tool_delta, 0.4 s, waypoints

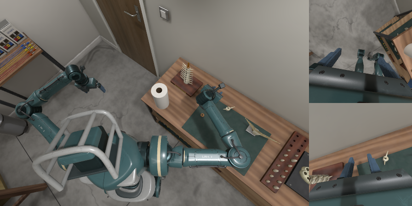R 262 863 403, 55 68 49, 66 1 -75, 40. L -489 780 414, 0 100 0, 100 0 -4, 110. Base. Camera 1032, -13 92 37, 99 14 0

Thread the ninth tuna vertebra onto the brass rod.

R439612589469500528500 L500500500
